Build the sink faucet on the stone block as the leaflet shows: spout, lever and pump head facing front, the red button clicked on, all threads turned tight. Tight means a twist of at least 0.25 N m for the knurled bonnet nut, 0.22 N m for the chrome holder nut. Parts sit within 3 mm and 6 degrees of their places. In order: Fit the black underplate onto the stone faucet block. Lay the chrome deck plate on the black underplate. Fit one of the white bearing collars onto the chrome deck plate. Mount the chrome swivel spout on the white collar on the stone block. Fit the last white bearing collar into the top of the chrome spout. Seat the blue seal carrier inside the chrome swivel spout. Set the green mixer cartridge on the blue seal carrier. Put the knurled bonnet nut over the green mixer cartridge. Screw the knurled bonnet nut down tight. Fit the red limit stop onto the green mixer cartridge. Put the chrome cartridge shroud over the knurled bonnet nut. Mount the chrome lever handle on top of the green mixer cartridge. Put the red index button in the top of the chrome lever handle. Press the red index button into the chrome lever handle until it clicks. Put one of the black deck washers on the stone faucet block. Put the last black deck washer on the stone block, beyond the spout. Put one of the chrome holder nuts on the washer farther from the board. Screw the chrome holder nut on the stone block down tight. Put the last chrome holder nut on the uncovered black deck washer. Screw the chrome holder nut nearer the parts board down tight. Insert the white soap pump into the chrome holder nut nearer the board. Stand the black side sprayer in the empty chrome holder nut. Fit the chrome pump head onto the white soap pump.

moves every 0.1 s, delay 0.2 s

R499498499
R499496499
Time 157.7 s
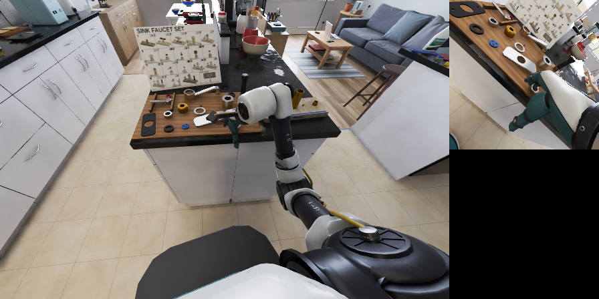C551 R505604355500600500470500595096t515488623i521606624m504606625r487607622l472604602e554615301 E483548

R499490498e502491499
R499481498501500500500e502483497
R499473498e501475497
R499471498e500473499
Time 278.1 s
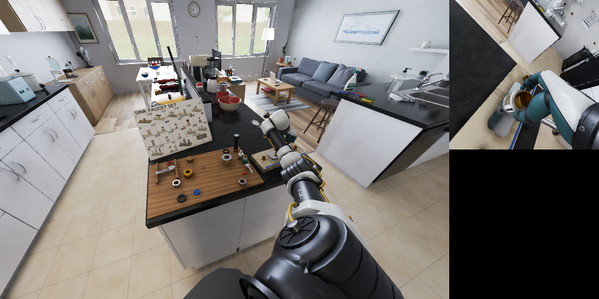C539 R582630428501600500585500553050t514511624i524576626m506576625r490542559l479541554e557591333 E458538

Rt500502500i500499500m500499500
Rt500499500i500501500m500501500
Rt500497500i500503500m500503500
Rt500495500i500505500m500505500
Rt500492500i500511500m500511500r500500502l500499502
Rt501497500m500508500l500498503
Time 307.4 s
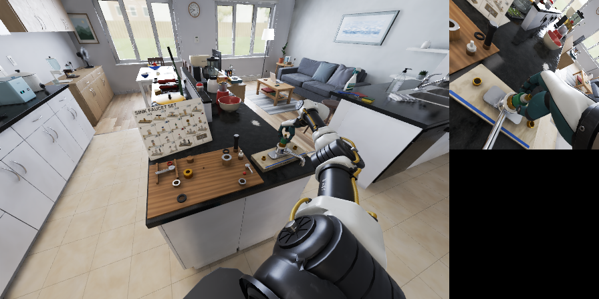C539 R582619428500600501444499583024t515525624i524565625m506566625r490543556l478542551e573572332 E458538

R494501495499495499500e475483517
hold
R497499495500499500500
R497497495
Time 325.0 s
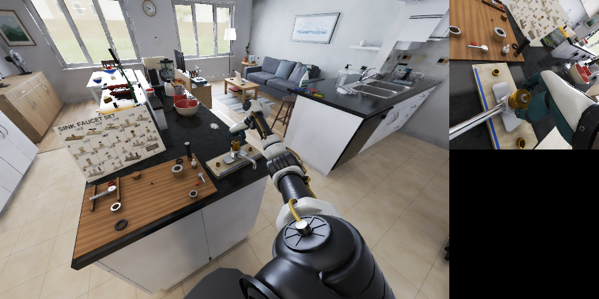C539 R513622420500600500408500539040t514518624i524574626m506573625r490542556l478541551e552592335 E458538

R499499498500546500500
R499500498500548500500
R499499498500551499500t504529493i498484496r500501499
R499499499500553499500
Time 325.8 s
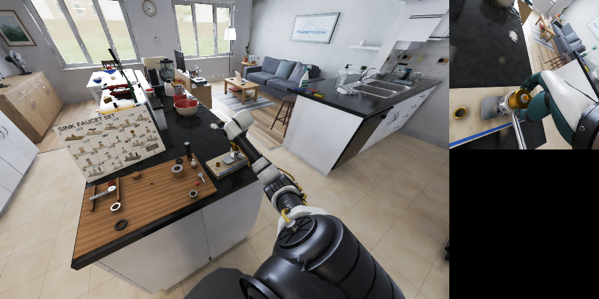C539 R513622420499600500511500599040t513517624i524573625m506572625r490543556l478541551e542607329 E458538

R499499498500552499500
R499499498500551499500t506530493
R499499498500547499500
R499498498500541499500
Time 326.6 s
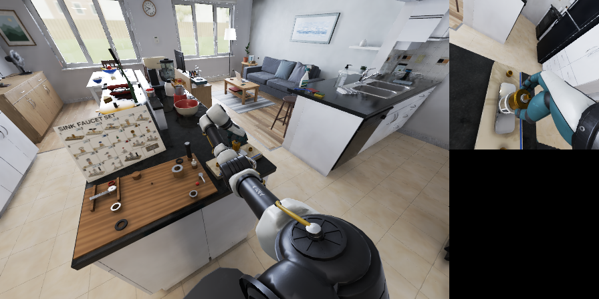C539 R514622420500600500599500515040t513517624i523573625m505572625r490543556l478541551e506589338 E458538

hold
Rt507528493m501488496
R499499499t503514498i499493499m500494499
Rt500499500i500501500m499500500
R499499499500499500500t500498500i500502500m499502500
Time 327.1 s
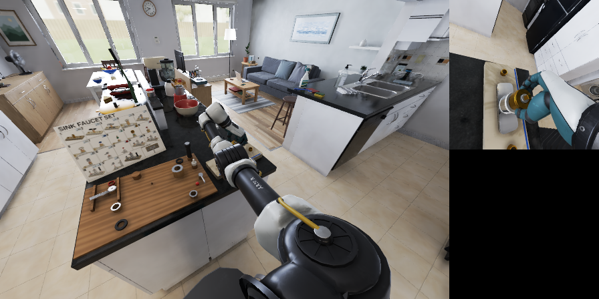C539 R514622420500600499600500500041t513517624i523574625m506573625r490543556l478541551e503582341 E458538

R500499499500497500500t500496500i500504500m500504500
R500499499500487500500t501491500i500509500m501510500r500498502l500499501
R500498498501477500500t502493500i500509500m501510500r500499504l500499503
R501498497500467500500t502497500i500505500m501507500r500497505l501498507
R501497497500460501500m501501500r500499506
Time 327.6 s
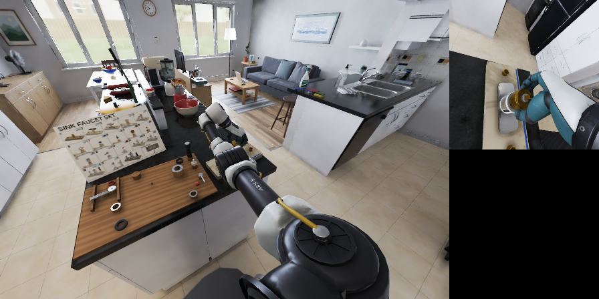C539 R514622420500600499600500507051t513513624i523579626m505578626r490543556l478541551e504585339 E458538

R500497498500455501500i500499500
R500498499500451500500r500500504l500500502
R500498499500448500500t500501500l500500502
R500498499500446500500
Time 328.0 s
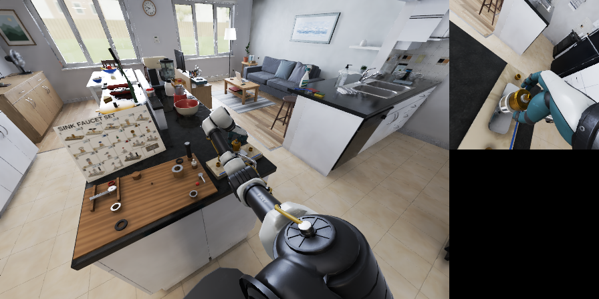C539 R514622419499600499582501557059t515509624i524584626m506584626r490540563l479539558e516602333 E458538

R499497499501446501500r500500502
R499497499500446501500
R499497498500447501500
R499497498500448501500
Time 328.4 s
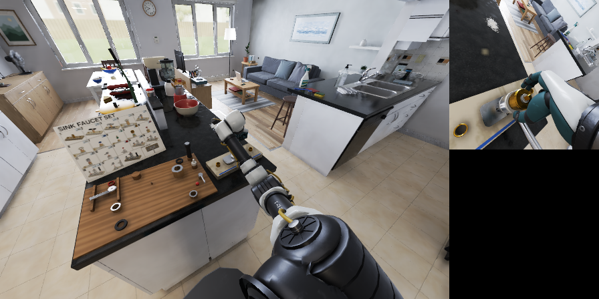C539 R513622420501600500522500598058t515510624i524584626m506584626r490540565l479539559e538608329 E458538

R499497499500449502500
R499497500499451502500
R500497500500455501500
R500497500500458501500
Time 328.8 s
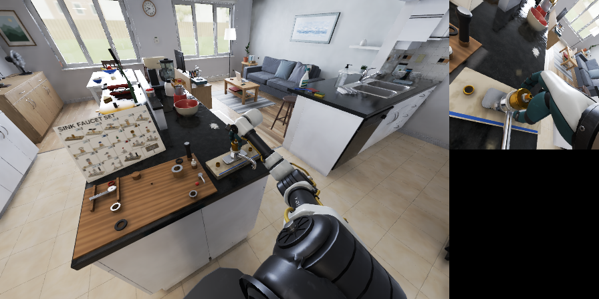C539 R513622419502600500450501587058t515510624i524584626m507584626r490540566l479539560e556599329 E458538

R500498499500460501500
R499498498500472501500
R499498498500487500500
R500498498500497500500
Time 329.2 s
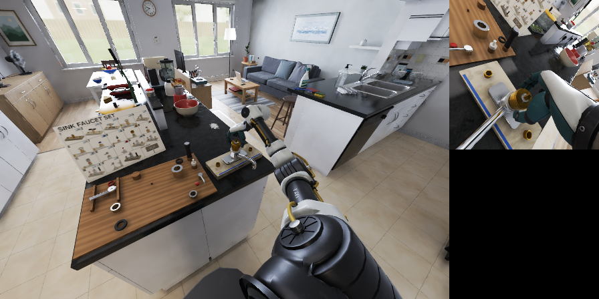C539 R513622420501600500409501543058t515510624i524584626m507584626r490540566l479539560e551592336 E458538

hold
hold
hold
R500498498t500502500i500498500m500497500
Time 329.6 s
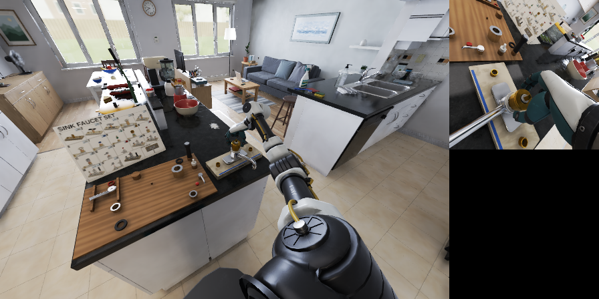C539 R513622419500600500405500532058t515510624i524584626m506584626r490540566l479539560e548590337 E458538

Rt500505500i500495500m500495500
Rm500495500
Rt500505500i500495500m500495500
Rt500504500i500495500m500494500
Rt500499500i500494500m500494500
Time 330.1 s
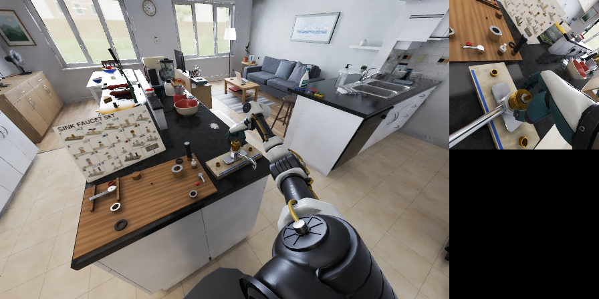C539 R513622419500600500405500532051t515514624i524580626m506580626r490540566l479539560e548590337 E458538

Ri500494500m500494500
Rt500502499i500498499m500498499
Rt501515498i499494499m500494498r500500498l500500499
Rt502526495i499489497m499490496r500500497l501500497
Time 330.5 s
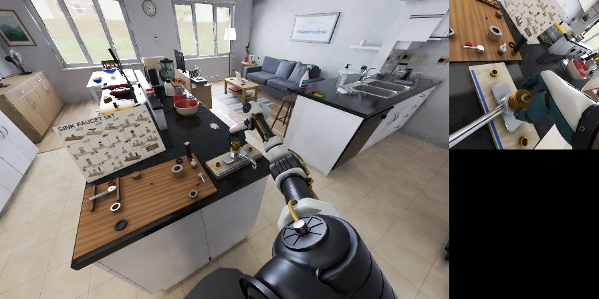C539 R513622419500600500405500532045t515514624i524574626m506574626r490540566l479539560e548590337 E458538

Rt502530493i499486497m499486495
R501498498500511500500t502528494r500500497l501501497
R500498499500525499500t502529493i498484496m500484495r500500497l501500497
R500497498500536500500
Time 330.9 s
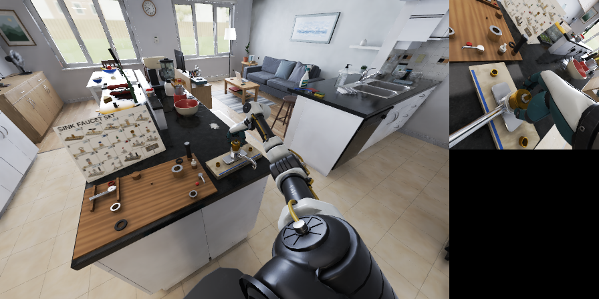C539 R513622419500600500405500532041t515517624i524573625m506574625r491540564l479539557e548590337 E458538

R500498498501542500500r500500497l500500498
R501498498501546500500
R500498498500548500500i498485497r499500497l500500498
R500498499500551500500
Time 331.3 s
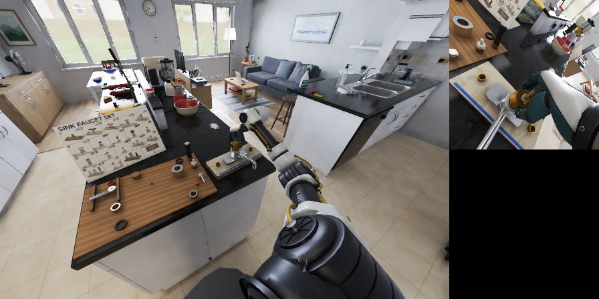C539 R513622419501600500429501570041t514517624i524573625m506574625r491540561l479539554e557595331 E458538

R500498499500553500500r500501498l500501498
R500498498500555500500
R500498498500555499500
R500498498500555499500r499501499l500501499
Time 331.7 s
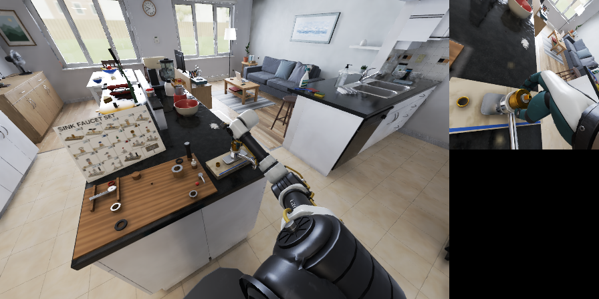C539 R513622420500600499490501600041t514517624i524573625m506573625r490540558l479540552e549604328 E458538

R500498498500554499500
R500498498500554499500
R499498498499550499500t504530492m500485495r500502499l500501500
R499498498499547499500
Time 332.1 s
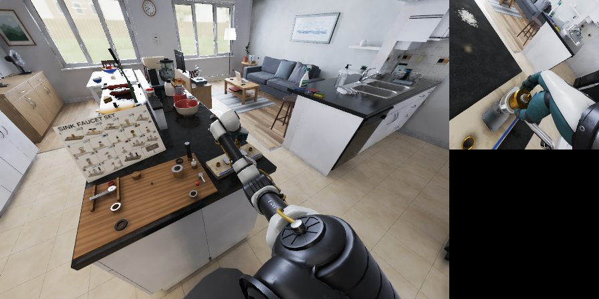C539 R514622420499600500562501578041t514517624i524573625m506573625r490541557l478541551e525607330 E458538

R499497498500540499500
R499497498500533500500
R499498498500526500500
R499497498500516500500
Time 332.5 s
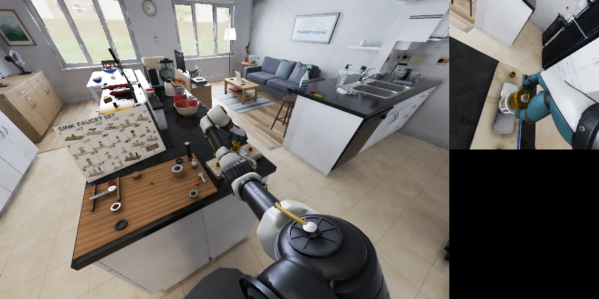C539 R514622420500600500597500524041t513517624i524572625m507573625r490543556l478542551e508593337 E458538

hold
Rt506529493
hold
Rt506528493m499485495
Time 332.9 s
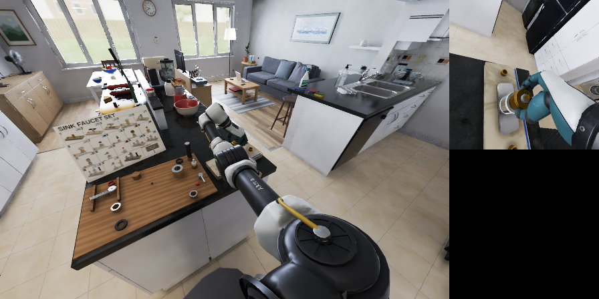C539 R514622419500600500600500499041t513517624i524573625m507574625r490543556l478542551e503582340 E458538

Rt502514498i499493499m499493498
Rt499500500i500501500m500501500
R499498498500499501500t499498500i500502500m501502500
R499498498499498501500t500496500i500504500m501504500
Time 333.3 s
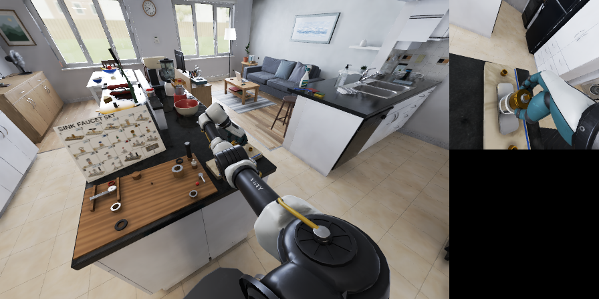C539 R514622419500600500600500499041t514517624i524573626m506574625r490543556l478542551e503582340 E458538

R500498498499491500500t501491500i500510500m500509500r500498502l500499502
R500498498500480500500t501494500r500499504l500499503
R500499497500471500500t501497500i500505500m500505500r500497505l501498506
R500498498500463500500t501501500r500499506l500499503
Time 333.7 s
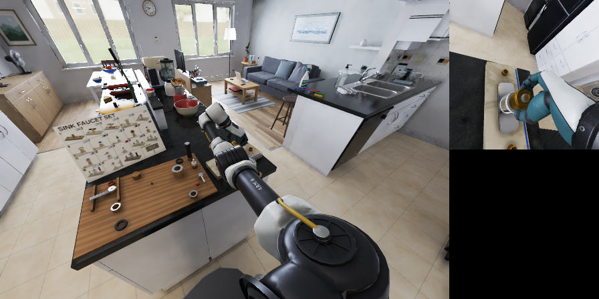C539 R513622420500600500600500504051t513512624i524578626m507579626r490543556l478542551e504584339 E458538

R500498498500457500500m500499500r500500504l501498503
R500498498500452500500r500500504l501499503
R500498499500448501500r500500502l501499503
R500498499500447501500r500500502
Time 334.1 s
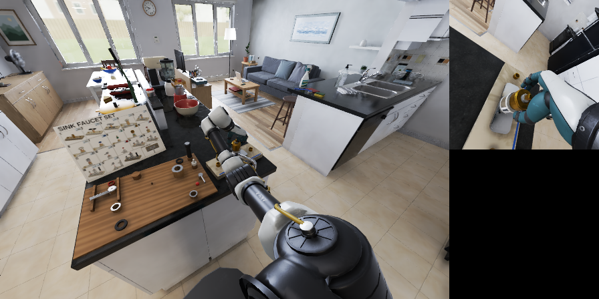C539 R514622419500600500581500558059t515510624i524584626m507584626r490541563l478539557e518604332 E458538

R500498499500446500500r500500501l500500501
R499498499500446500500
R499497499500447501500
R499497498500447502500
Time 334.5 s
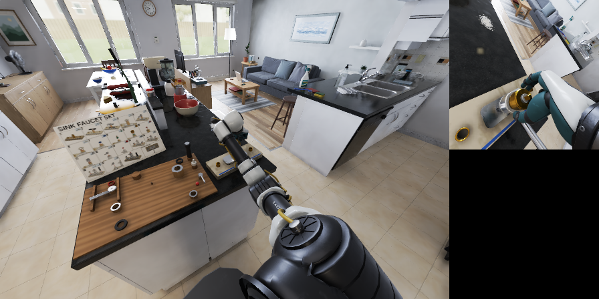C539 R513623420501600500529500596058t515510624i524583626m507583626r490540566l479539559e536608329 E458538

R499497498499448502500
R499497499499450501500
R499497500500453501500
R499497500500457502500
